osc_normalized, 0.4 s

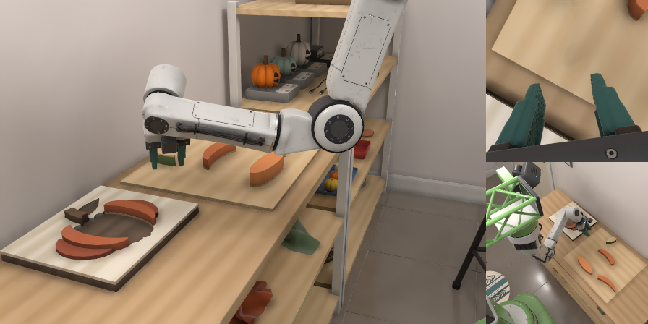R 782 111 85, 33 -36 -87, -74 -68 0, 50. Base. Camera 106 981 540, 44 -81 -39, -88 -47 -2

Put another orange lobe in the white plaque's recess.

[0.017, -0.738, 0.007, -0.292, -0.170, -0.641, -0.05, 0.000, 0.000, 0.000]
